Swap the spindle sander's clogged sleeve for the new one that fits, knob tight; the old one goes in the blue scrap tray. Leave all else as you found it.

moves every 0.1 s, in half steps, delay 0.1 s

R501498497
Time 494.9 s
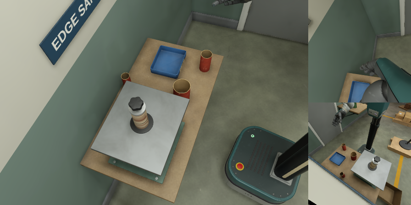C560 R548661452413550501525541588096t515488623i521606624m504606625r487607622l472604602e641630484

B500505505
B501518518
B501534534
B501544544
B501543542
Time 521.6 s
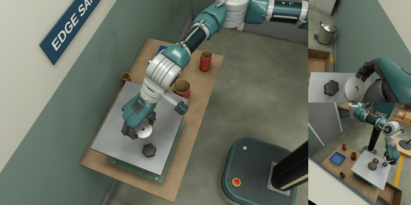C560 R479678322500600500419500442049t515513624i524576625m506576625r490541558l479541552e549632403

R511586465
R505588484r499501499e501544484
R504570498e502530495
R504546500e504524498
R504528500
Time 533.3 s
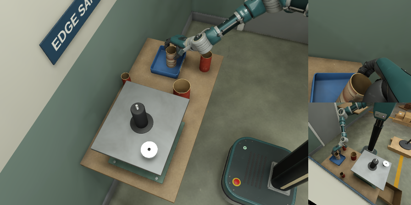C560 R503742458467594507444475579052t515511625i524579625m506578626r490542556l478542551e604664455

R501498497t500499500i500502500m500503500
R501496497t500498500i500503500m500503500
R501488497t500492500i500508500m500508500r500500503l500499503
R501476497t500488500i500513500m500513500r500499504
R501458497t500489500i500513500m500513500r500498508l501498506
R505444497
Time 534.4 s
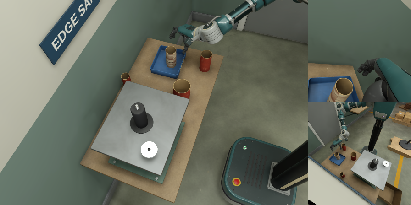C560 R517724455468594509447475581083t515498625i524595626m506595626r490540566l478540559e617654463

R602504479498510496500
R601504482498510496500
R598504481501508497500
R583504482501506497500
R564504485499506498500e537482506
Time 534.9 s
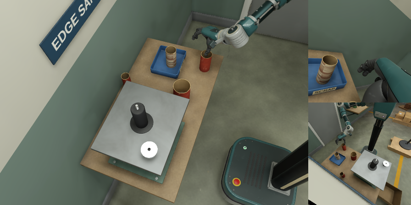C560 R542725451471595511453476585083t515498625i524595626m506595626r490540566l478540559e633651465

R537502492499504498500e517488502
hold
hold
hold
R499522494t500502500i499498500m500498500
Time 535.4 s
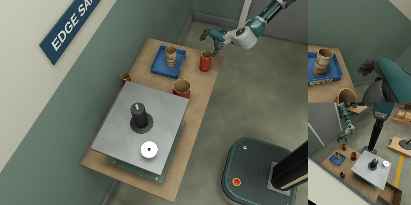C560 R547725450472595511454477586083t515498625i524595626m506595626r490540566l478540559e635650465

R497546490t500504500i499495500m500495500
R500552491t500504500
R500542496t500504500i500496500m500495500
R501536497t499504500i500496500m500495500
R501534497t499504500i500496500m500495500
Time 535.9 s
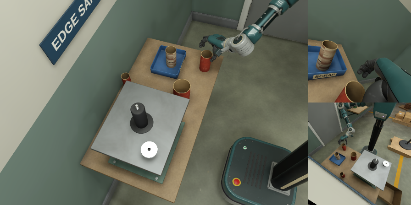C560 R546737449472595511454477586071t515503625i523589625m506589626r490540566l478540559e631656463

R501534497t500504500i500495500m500495500
R501530497t500504500i500496500m500495500
R501518497t500504500i500495500m500495500
R501506497t500504500i500495500m500495500
Rt500504500i500495500m500495500
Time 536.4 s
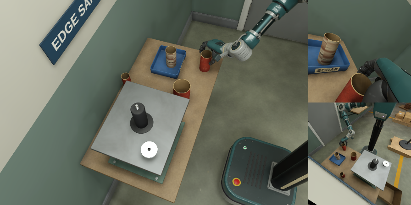C560 R546743449472595511454477586058t515509625i523582625m506581626r490540566l478540559e630659462

Rt500504500i500495500m500495500
Rt500504500i500495500m500495500
Rt500499500i500495500m500499500
Rt500503500i500499500m500498499
Rt500509499i500498499m500497498r500501498l501500499
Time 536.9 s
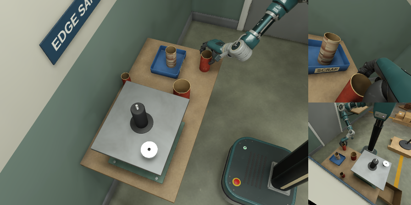C560 R546743449472595511454477586052t515510625i524577626m506577626r490540566l478540559e630659462

Rt501515498i500496499m500494498r500500497l501500497
hold
Rt501514499i499493500m500492499r500500497
Rr500500497l500500498
R501496497l500500498
R501484497i500493499r500500497l500501498
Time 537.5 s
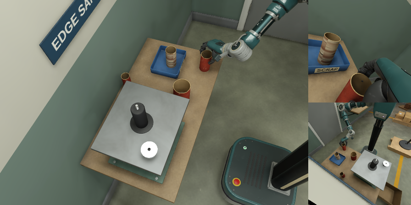C560 R546743449472595511454477586049t515513625i523577626m506576625r490540561l479540555e630659462

R501466497500498500500e506476508
R496444493500494500500r500501497l500501498
R490424485500490500500
R480412470500486500500
R470406455500482500500r500501498l500501498
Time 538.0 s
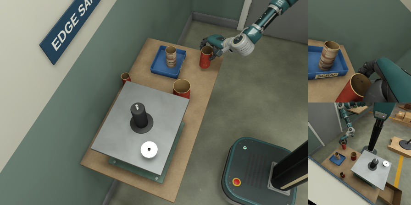C560 R545730447471595509450477583049t515512625i524576625m506576625r490541558l478541553e633652464

R461410442500480500500
R455416435500482500500e466482504
R450424429500482500500r499502499
R445430425500482500500
R446436422500482500500
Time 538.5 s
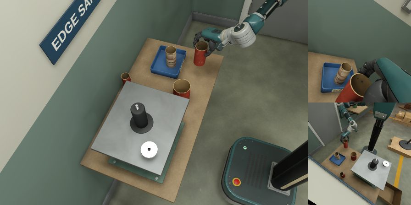C560 R533708431470595504436477574049t515512625i524576625m506576625r490542556l478542551e622649465

R445438420500482500500e429496489
R445440420500482500500e422490484
R442440419500482500500e420488481
R442440419500482500500e420486476
R442440419500482500500
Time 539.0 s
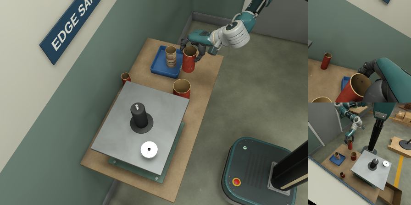C560 R518692410470595499425477562049t515512625i524576625m506576625r490543556l478542551e601647460

R444440419501482502500
R444440419499482503500
R442440419498482501500e428472461
R443440421500482500500
R445438420500482500500
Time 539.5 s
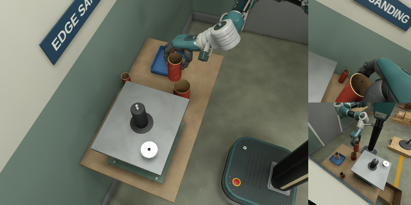C560 R503676390470595494416477549049t515512625i524576625m506576625r490543556l478542551e581641450

R445440420500482500500
R444440419500482500500e438464446
R444440419499482503500
R444440419499482503500
R443440421500482500500
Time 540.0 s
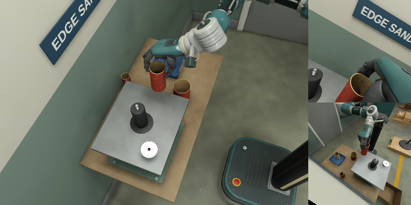C560 R488661368472595489409477534049t515512625i524576625m506576625r490543556l478542551e565633435

R442440419500482500500
R445448420499484503500
R454472434499486503500e469476444
R467498450501488502500e479490459
R483506475
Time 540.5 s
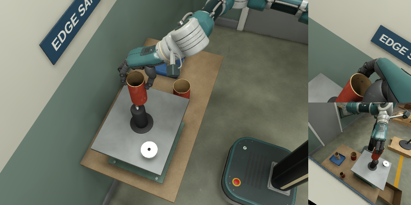C560 R474649349474595486405477521049t515512625i524576625m506576625r490543556l478542551e555626420

R495506491
hold
hold
hold
hold
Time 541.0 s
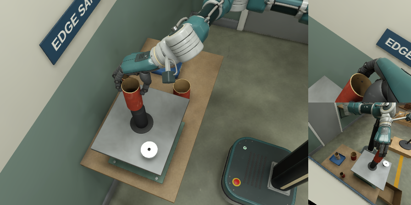C560 R472650347473595485405476519049t515512625i524576625m506576625r490543556l478542551e555627419

hold
R504500498
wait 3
R500518500497500495500
R498536501495500491500
R498540501
R500530500
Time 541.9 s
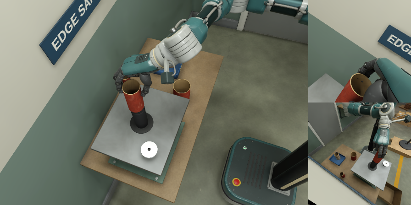C560 R472655348477596483404481519049t515512625i524576625m506576625r490543556l478542551e555630419

R501524497
R503524496t502515498i499494499m500494499
R503534496
R502544499
R502554499e504528503
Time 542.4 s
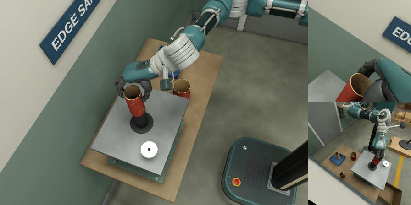C560 R472664348477596483404481519049t516513625i524577625m506576625r490543556l478542551e555636419

R501560497e503526501
R501564497t500514498i499493499
R501562497
R502558499
R501552497
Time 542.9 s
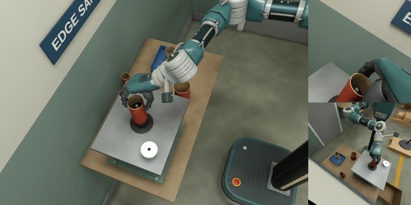C560 R472679348477596483404481519049t516512624i523576625m506575625r490543556l478542551e556644420

R502540499
R502528499t499515498i499494499m501495499
R501512497
hold
hold
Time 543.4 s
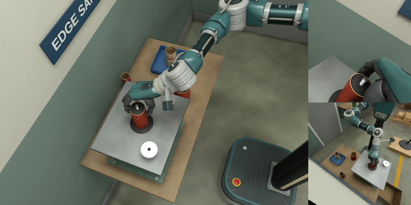C560 R472687347477596483404480519049t515512624i523576625m507575625r490543556l478542551e557648419

hold
Rt500507500i500497500m500497500
R502496499t501500500i500499500m500499500
Rt500499500i500501500m500501500
R502496499t500499500i500502500m500502500
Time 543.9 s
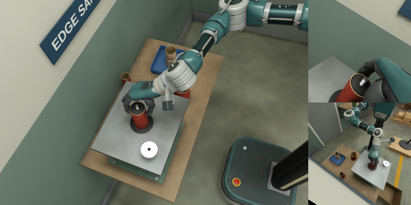C560 R472687348477596483404480520052t516510624i523577625m507576626r490543556l478542551e557648419

R501486497t500499500i500503500m500503500
R501470497t500498500i500503500m500503500e496478500
R503448496t500493500i500509500m500510500r500498504l500499503e494466501
R502430495502498499500t500489500i500514500m500515500r500499504e493460499
R506424481503490496500t500488500i500515500m500516500r500498507l501498506e489456492
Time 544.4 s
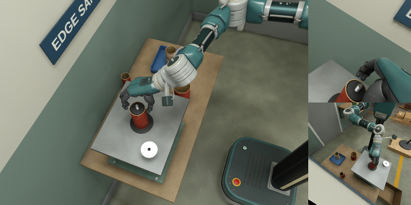C560 R472677348477596483404480519069t515503625i524587626m507586626r490542559l478541553e556641420

R511430460504482495500t500494500l500499503
R516460444509474495500r500500503l500500503
R517486437511468494500r500500502l500500502
R520504434512466492500r500500502
R518506434510466493500
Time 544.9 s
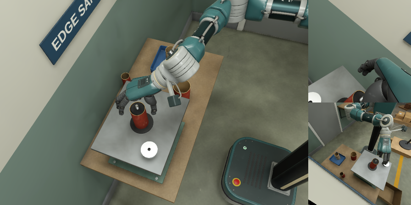C560 R476668334486598486401485494084t515497625i523596625m507597626r490541564l478540558e552634413

R517512437511466494500r500500502l501500501
R517518442511466494500e487480466
R516528449511466494500e492476471
R513536460510466493500l500499501e493494474
R510550468510466493500e493514474
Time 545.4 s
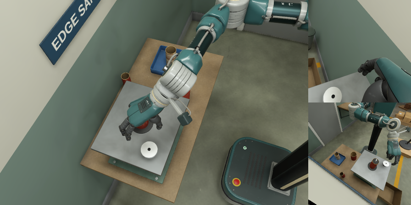C560 R480674320495600493408493463084t515497625i523596625m507597626r490541566l479540559e550631405

R509566478510466493500e493530474
R504560487509472495500
R502548495507478496500
R504530498504488498500
hold
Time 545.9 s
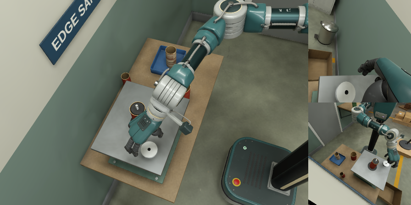C560 R481688317500600500418500442084t515497625i523596625m507597626r490541566l478539560e549637400

hold
hold
hold
R502500499
R502512499t500505500i500495500m499496500
R501532497
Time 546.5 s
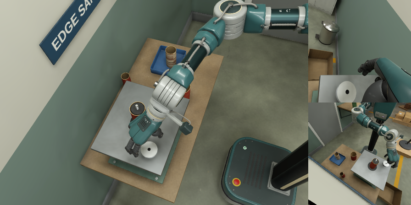C560 R481689317500600499418500443083t515498625i523595626m507596626r490541566l478539560e549638400

R501546497
R501546497t499504500i500496500m500496500
R501540497t499504500i500495500m500496500
R502532499t500504500m500496500
R504522498t500504500i500495500m500495500
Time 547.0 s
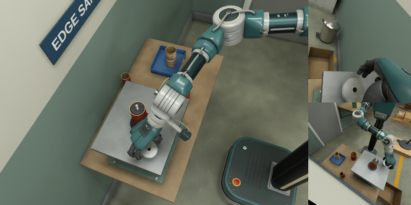C560 R481700317500600500418500443068t515505625i523587625m506589626r490541566l478539560e549644399

Rt500504500i500495500m500495500
Rt500504500i500495500m500495500
Rt500504500i500495500m500495500
Rt500504500i500495500m500494500
Rt500504500i500495500m500494500
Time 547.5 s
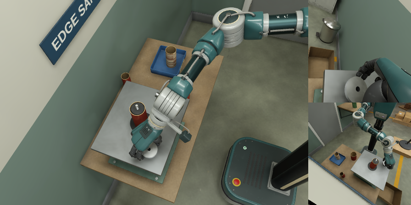C560 R481701317500600499418500443055t515511625i523580625m506582626r490541566l478539560e550645399

Rt500504500i500495500m500494499
Rt500499500i500495500m500499499
Rt500503500i500499500m500498499
Rt500509499i500498499m500497499r500500498l501500498
Rt501515498i500496499m500494499r500500497
Ri499495499l501501497
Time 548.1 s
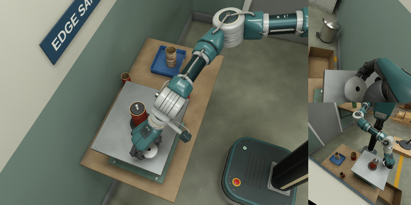C560 R481701317500600499418500443050t515513624i524577625m506578625r490541565l479539558e550645399

Rt501513499i499492500m500492499r500500497
Ri499492499r500500497l501500497
Rl500500498
R503494501t501514499r500500497l500500498
R503486501l500500498
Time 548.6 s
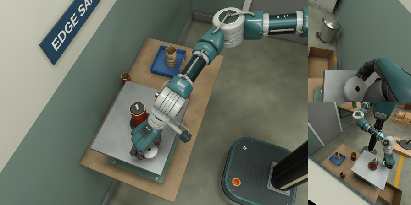C560 R481701317500600499418500443050t515512624i524576625m506577625r490540561l479540555e550645399

R502468499e496478500
R502450499r500501497l500501498e494464501
R502426499e495460503
R502408499e497458504
R498402510r500501499l500501499e496452505
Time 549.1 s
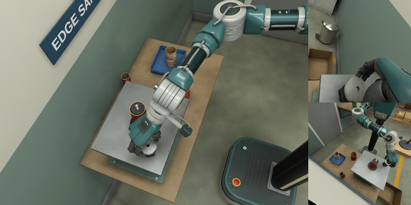C560 R481686317500600500418500443049t515512625i524576625m506577625r490541557l478541552e549636400

R493406531e502452517
R488426556e505464531
R480452578500498500500r500501499
R478482592
R475494599
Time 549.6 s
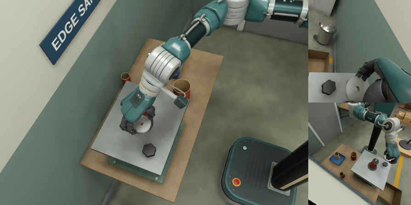C560 R476670333500600500419500442049t515512625i524576625m506577625r490543556l478541551e551629409

R479506585e516500544
R485520562502500499500
R493520535
R499514512
hold
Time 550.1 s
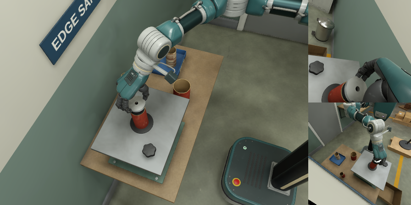C560 R472673348501600500419500442049t515512625i524576625m506577625r490543556l478541551e554630417

hold
hold
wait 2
R500500496
hold
R500504496
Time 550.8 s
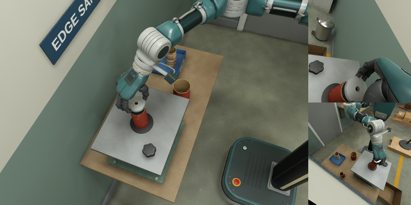C560 R472673347501600500419501442049t515512625i524576625m506577625r490543556l478541551e554630416

R501508497
R504510498
R504508498
R502508499
R501508497
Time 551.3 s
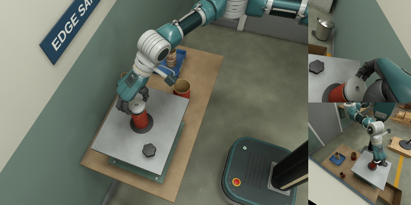C560 R472676347501600500419501442049t515512625i524576625m506577625r490543556l478541551e554632416

R501510497
R502510499
R502510499
R502508499
R504508498
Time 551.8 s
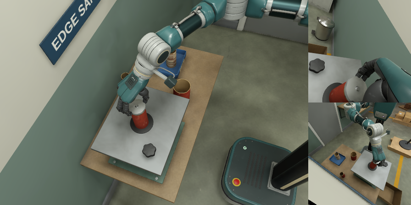C560 R472678347500600500419500442049t515512625i524576625m506577625r490543556l478541551e554633416

R504508498
hold
R501502497
hold
hold
Rt500511499i499495499m501496499
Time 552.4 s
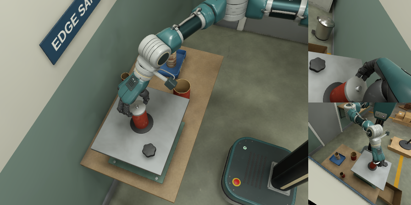C560 R472680347501600500419501442051t515512625i524577625m506578626r490543556l478541551e554634416

R501498497t500504500i500498500m500499500
Rt500499500i500501500m500501500
R502496499t500499500i500501500m500501500
R504484498t500498500i500502500m500502500
R504468495t500498500i500502500m500502500
R507448483t500495500i500507500m500507500r500499501l500499501
R511436465501498502500t500491500i500512500m500511500r500498504l500499504
R520456434501494502500i500512500m500511500r500499504l500499503e487470466
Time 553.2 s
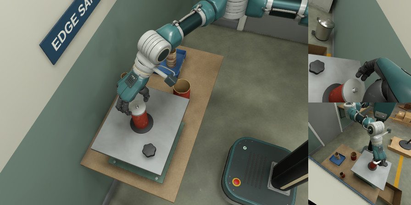C560 R473672345500600500419500442060t515507625i524582625m506583626r490542557l478541552e553629415

R530490406500490500500t500496500r500499507l501499505
R532518393500490500500l501499504
R529534399500490500500r500499505l501499504
R523564423500490500500
R517586451500490500500e493542470
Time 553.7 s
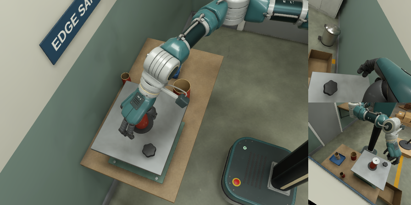C560 R480673322500600501424500435076t515502625i524592625m506592626r490540565l479539558e549631402

R510588477498492501500l500500501
R505570493
R503540501
hold
R502500499
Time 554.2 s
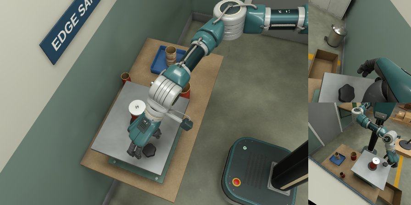C560 R481690317500600500427500432076t515502625i524592625m506592626r490540566l479539560e549639400

hold
R502504499t500501500i500497500m500497500
R501522502t500503500i500495500m500495500
R499542503i500495500
R499550503t500503500i500495500m500495500
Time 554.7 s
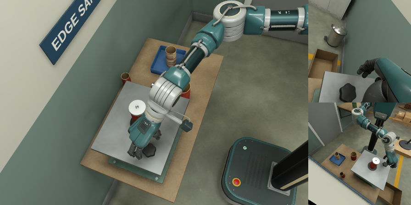C560 R481695317500600500427500432069t515504625i524587625m506588626r490540566l479539560e549641400

R500544500t500503500i500495500m500495500
R502536499t500503500i500495500m500495500
R502528499t500503500i500495500m500495500
R504518498t500503500i500495500m500495500
Rt500503500i500495500m500495500
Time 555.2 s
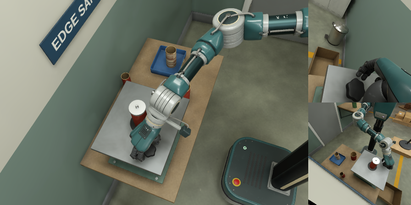C560 R480704317500600500427500432058t515508625i524580625m506580626r490540566l479539560e550647399

Rt500504500i500495500m500494500
Rt500504500i500495500m500494500
Rt500504500i500495500m500494500
Rt500504500i500495500m501494500
Rt500505500i500495500m501494500
